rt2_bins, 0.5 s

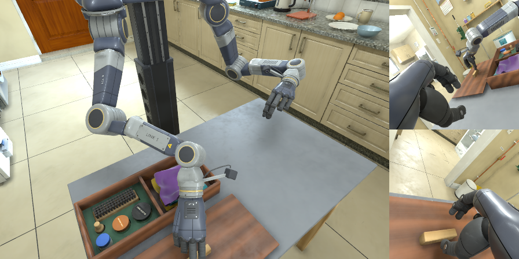R 677 -258 71, 21 -14 -97, 81 -53 25, 46, tips 15 16 124, 24 77 126, 6 77 125, -10 40 66, -21 39 59. L 469 180 182, 19 -60 -77, -40 67 -62, 31, tips 15 -24 124, 24 -70 125, 6 -70 125, -10 -40 66, -21 -39 59. Base. Camera 868 -369 654, -65 39 -65, 53 85 -3

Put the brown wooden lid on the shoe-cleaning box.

0 127 127 124 133 142 164 132 128 128 128 128 128 128 128 128 128 128 128 128 128 128 128 128 128 128 128 128 128 174 128 128 128 128 128 128 128 128 128 128 128 128 128 128 128 128 128 128
